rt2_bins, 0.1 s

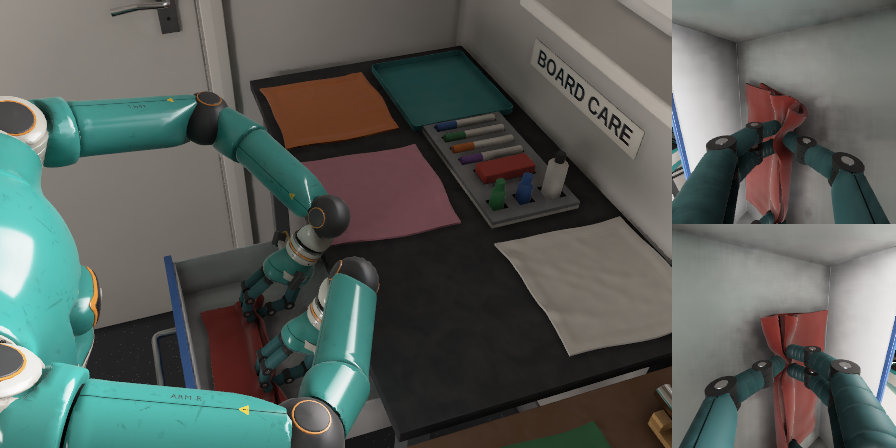R 402 -65 712, -58 0 -82, -82 -1 58, 1, tips 0 -7 143, 12 11 146, -12 10 146. L 406 82 713, -58 0 -81, 81 0 -58, 2, tips 0 8 142, 12 -11 146, -12 -12 146. Base. Camera 324 -682 1622, 21 70 -68, 95 -30 -1

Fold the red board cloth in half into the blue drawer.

0 129 128 128 129 127 128 255 128 128 128 128 128 128 128 128 128 130 128 128 128 127 128 255 128 128 128 128 128 128 128 128 128 128 128 128
